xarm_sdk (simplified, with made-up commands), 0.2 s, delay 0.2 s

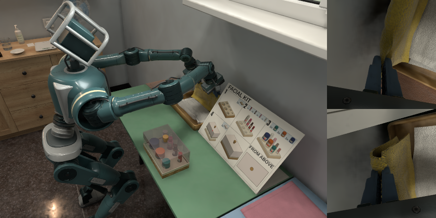R 694 -203 151, 49 1 -87, -87 -1 -49, 4. L 694 -20 147, 49 2 -87, -87 0 -49, 4. Base. Camera -47 -1016 823, 37 72 -59, 89 -45 1
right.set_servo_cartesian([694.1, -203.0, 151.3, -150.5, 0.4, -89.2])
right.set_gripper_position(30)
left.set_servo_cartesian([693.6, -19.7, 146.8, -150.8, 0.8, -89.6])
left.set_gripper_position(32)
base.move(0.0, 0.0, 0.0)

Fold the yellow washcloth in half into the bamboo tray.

right.set_servo_cartesian([694.2, -202.9, 151.5, -150.3, 0.5, -89.2])
right.set_gripper_position(19)
left.set_servo_cartesian([693.8, -19.8, 147.0, -150.6, 0.8, -89.6])
left.set_gripper_position(20)
base.move(0.0, -0.1, 0.0)
